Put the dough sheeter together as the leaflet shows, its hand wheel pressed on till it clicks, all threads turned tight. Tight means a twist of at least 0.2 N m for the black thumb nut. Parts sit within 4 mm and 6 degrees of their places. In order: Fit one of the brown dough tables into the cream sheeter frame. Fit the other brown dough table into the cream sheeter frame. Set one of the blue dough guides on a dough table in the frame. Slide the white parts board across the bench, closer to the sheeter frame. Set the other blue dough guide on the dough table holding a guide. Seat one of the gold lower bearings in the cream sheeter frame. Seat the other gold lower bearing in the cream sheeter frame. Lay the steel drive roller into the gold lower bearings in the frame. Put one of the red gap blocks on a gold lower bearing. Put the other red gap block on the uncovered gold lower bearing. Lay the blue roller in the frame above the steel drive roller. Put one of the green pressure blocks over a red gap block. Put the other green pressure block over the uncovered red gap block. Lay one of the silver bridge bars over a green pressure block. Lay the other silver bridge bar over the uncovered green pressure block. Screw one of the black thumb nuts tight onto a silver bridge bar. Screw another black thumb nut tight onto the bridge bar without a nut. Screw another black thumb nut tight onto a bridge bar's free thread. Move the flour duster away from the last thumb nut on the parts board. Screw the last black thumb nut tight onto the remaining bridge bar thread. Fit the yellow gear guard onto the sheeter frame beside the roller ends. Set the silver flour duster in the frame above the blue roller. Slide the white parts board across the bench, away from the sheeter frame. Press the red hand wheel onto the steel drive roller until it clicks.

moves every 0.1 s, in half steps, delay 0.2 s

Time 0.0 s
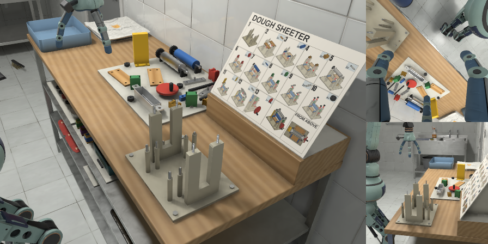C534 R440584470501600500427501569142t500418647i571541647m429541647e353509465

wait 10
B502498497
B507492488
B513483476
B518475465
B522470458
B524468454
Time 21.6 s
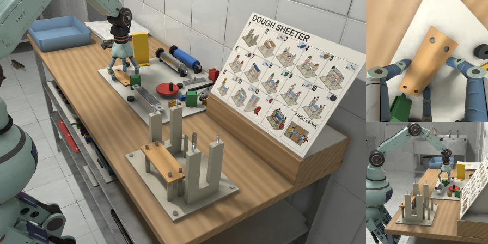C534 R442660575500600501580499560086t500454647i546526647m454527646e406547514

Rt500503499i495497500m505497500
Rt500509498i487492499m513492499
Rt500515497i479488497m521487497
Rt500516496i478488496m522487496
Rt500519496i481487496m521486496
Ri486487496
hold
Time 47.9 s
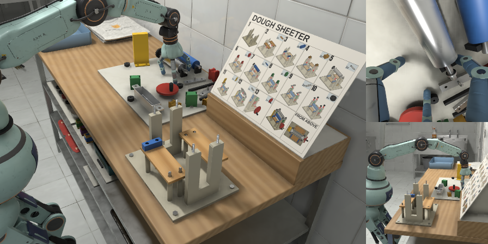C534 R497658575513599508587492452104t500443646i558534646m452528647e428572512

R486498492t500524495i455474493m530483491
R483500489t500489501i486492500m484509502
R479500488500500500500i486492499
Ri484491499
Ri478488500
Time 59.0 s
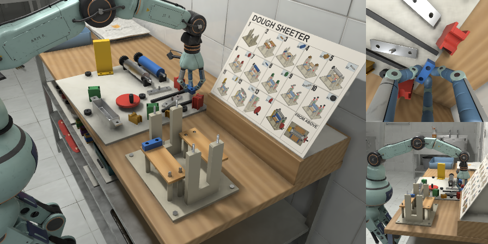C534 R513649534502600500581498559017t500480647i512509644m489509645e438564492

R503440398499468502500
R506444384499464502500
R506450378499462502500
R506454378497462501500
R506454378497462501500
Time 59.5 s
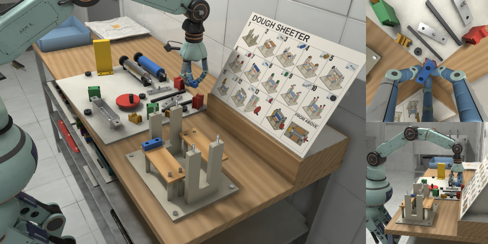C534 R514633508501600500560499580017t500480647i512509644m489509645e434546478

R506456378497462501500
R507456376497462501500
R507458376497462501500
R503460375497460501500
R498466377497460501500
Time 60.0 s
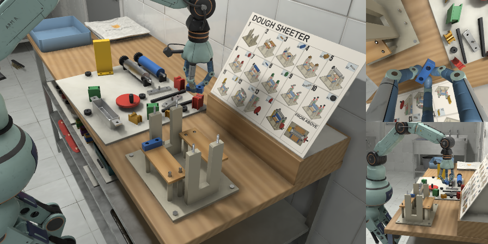C534 R515619471501600499525501597017t500480647i512509644m489509645e431537463

R489474378497460501500i497495498m504493498
R478484380497462501500
R464496381496462499500i496495497m505494497
R454506380496460499500
R447516381496458499500
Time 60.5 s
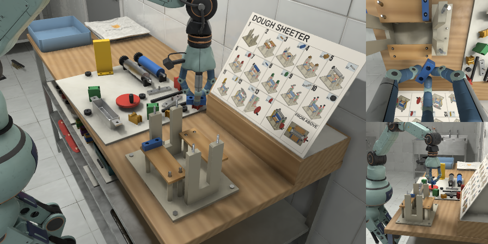C534 R512614441501600497492503600017t500480647i512509644m489509645e426532450

R448522386496460499500
R458530398496464499500
R471538414496470500500
R489546440497476501500
R502550460497484501500
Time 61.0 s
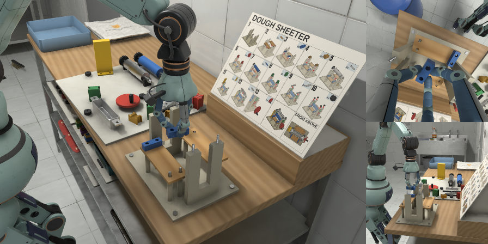C534 R499620410504600496457506590017t500480647i512509644m489509645e420528439

R506550479497490501500
R503544493
R500526500
hold
hold
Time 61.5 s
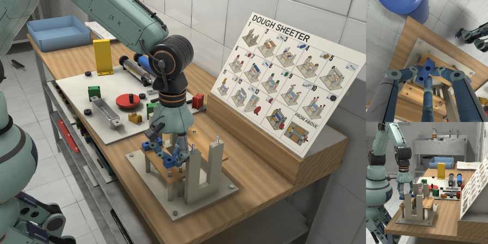C534 R499632402503600495447506585017t500480647i512509644m489509645e425532436

hold
hold
R502502501
R502506501500500496500
R502510501
R502510501500502496500
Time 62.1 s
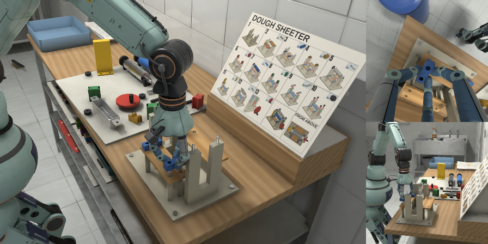C534 R500633403505600494448508585017t500480647i512509644m489509645e425532436

R502510501499502497500
R500510500
R500510500
R500510500
R500510500
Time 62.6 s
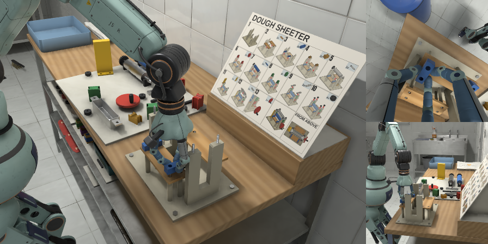C534 R500636403507600494448509585017t500480647i512509644m489509645e425532436

R500510500
R500510500
R500510500
R500508500
hold
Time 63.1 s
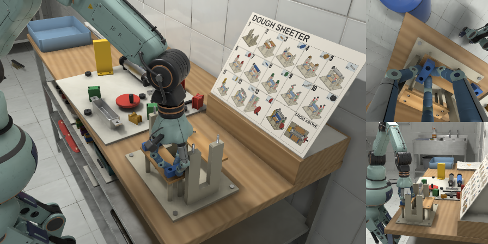C534 R500638403507600494448509585017t500480647i512509644m489509645e426533436

R500502500
hold
hold
Rt500504498i498498499m502497498
Rt500500501i500500501m500500501
Rt500498500i502501500m498501500
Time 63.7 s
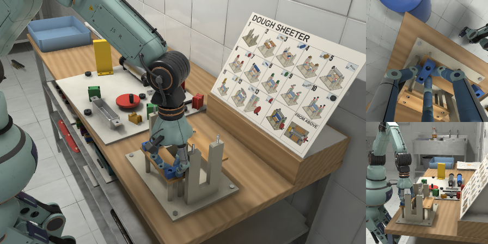C534 R500639403507600493448509585017t500480647i512509644m489509645e426533436

Rt500496500i504502500m496502500
Rt500493499i509504500m490504500
Ri510504502m489504501
Rt500498499i507502502m492502501
Ri504501502m496501501
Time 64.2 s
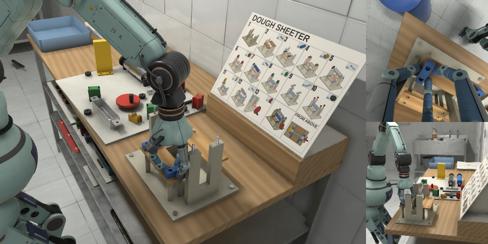C534 R500639403507600494448509585035t500472647i520513645m480513646e426533436

Rt500501500i502500501m498500501
hold
hold
R498480499i502500501
R498458499
R500438500i501500500
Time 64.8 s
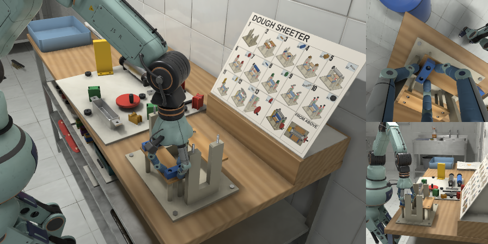C534 R500639403507600494448509585037t500473647i522513646m477514647e426533436

R502426501
R499424502500502500500
R497426507500506500500
R497436520501516498500
R496450537501530498500
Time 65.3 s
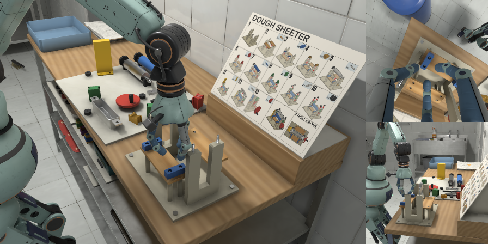C534 R500620403507600493450509586038t500473647i524513647m477514647e419527438

R497462563503550499500
R498472583505566498500t500499500i501501500m499500500
R499482596504574495500
R499490598504576495500t500498500i501501500m498501500
R499496598505578498500
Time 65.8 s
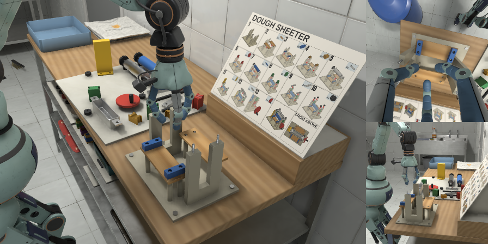C534 R499609419507600493490508599039t500473647i524514647m476514647e414522447

R500498601505580498500t500498500i501501500m498501500
R501506597506578496500
R502516595506578496500i502501500
R503530593506580496500t500499500
R504544589505580498500t500499500i502501500m499501500
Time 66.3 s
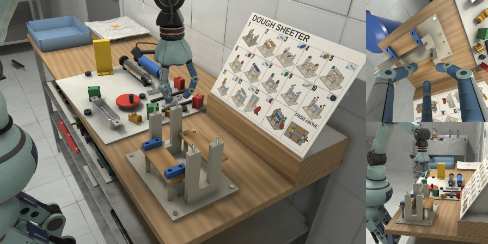C534 R499609448505600493565502576044t500470647i525515647m474515647e413521456

R506554586507578498500t500499500
R506562586508578497500t500498500m498501500
R503568582507578498500i501500500
R503572581507580498500
R503572581505580498500
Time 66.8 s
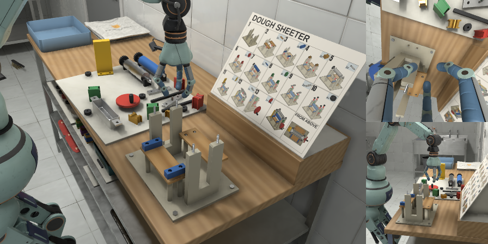C534 R500623470503600495598498520047t500468647i527516647m473516647e419527464

R499574581504578500500
R493576579506576500500
R488574570504572500500
R484560552503556499500
R485542533503536499500
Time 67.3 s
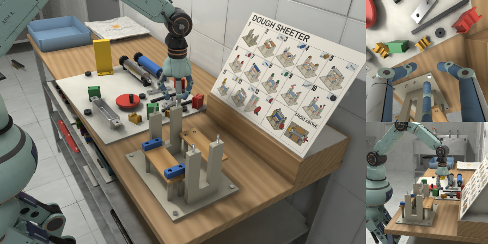C534 R499643492501600499586499449048t500468647i528516647m472516647e427537473

R492520516503518499500
hold
R500500500
hold
hold
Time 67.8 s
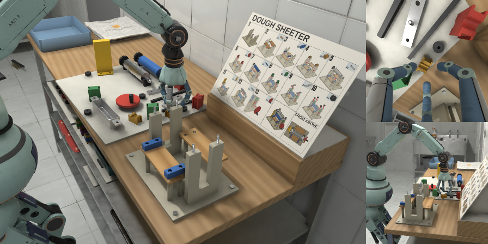C534 R497651498501600500572499430048t500468647i528516647m472516647e428539476

R500518500
R498538499500498500500
R498540499
R500530500
R500516500
hold
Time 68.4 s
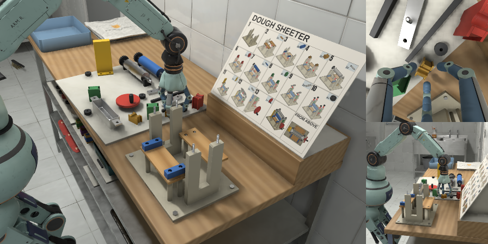C534 R497658498501600500572499431048t500468647i528516647m472516647e431542477

hold
Rt500505500i495497500m505497500
hold
Rt500505500m505497500
Rt500505500i495497500m505497500
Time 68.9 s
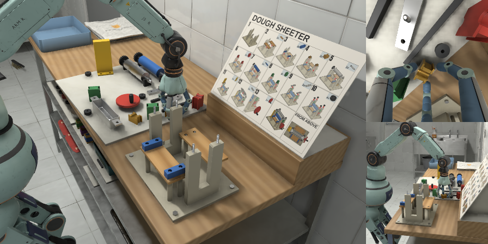C534 R497659498501600500572499431041t500471647i525514647m475514647e431543477

Rt500505500i495497500m505497500
Rt500500499i499500500m502499500
Rt500504498i496497498m505497498
Rt500508496i492495495m509494495
Rt500510497i491494496m510493495
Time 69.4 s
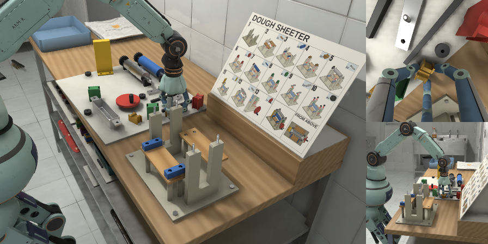C534 R497659498501600500572499431034t500473646i520512646m479513647e431543477

Ri494495497
Rt500510497i497495499m506492497
Rm503492497
Rt500510496i498494498
R500496500
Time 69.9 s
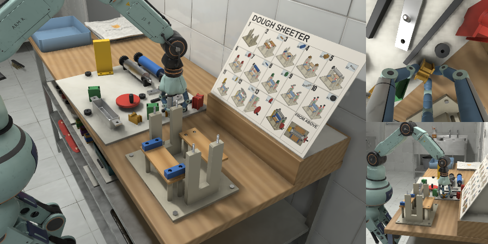C534 R497659498501600500572499431028t500474646i516511645m484512645e431543477

R500482500i498493498m503491497
R503462497
R509446487t500511496i498493498m503491497
R518436470500502500500i498493498
R530430445499506502500
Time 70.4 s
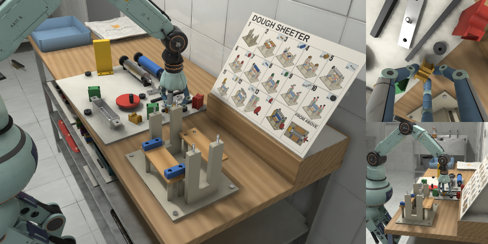C534 R498652497501600500572499431028t500474647i516511645m483511645e429539475

R540430423499506502500i499492498m503491497
R546434408499506502500
R549436401497506501500
R545442400497506501500i500493499m502491498
R542444396498506499500
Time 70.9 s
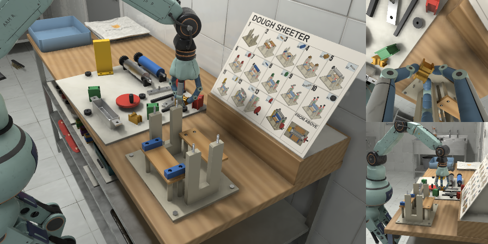C534 R508634476500600499569500427028t500473647i516510645m483510645e429536465

R537446394498508499500
R530448389498510499500
R520450386500510500500
R513450383501512498500
R507452383501512498500
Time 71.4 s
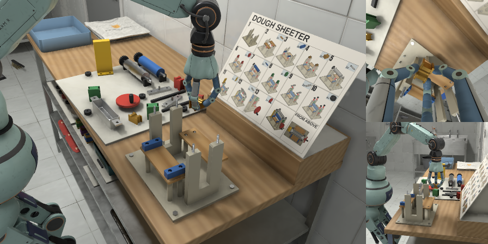C534 R517618443500600499562499421028t500473647i516510645m483510645e432538452

R502454383500512500500
R500458384502512501500
R499464386503512499500
R499478401500510500500t500513495i500492498
R500494421500508500500
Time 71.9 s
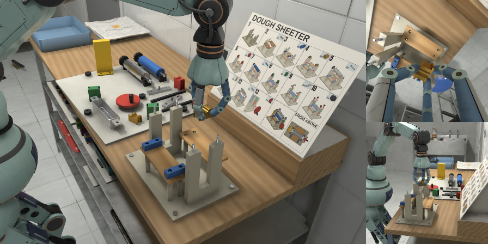C534 R518607414501600501553500415028t500473647i516510645m483510645e434541437

R503514448500506500500
R503530469
R502538484499502502500
R502538494
R500524500
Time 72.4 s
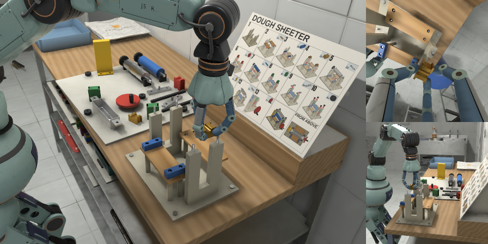C534 R518612401500600501549501413028t500473647i516510645m483510645e436547430

R499508502
R499498502
hold
hold
hold
R500500500501498498500
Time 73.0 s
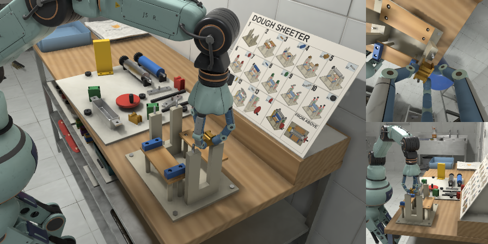C534 R518615401500600501549501413028t500473647i516510645m483510645e437547430

R501506498504498500500
R503508497506498500500
R503510497504498500500
R501510498
R500510500
R500510500
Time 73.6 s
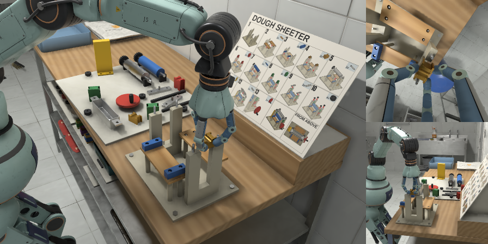C534 R519617400501600504551503414028t500473647i516510645m483510645e437549429

R500510500
R500508500
hold
hold
hold
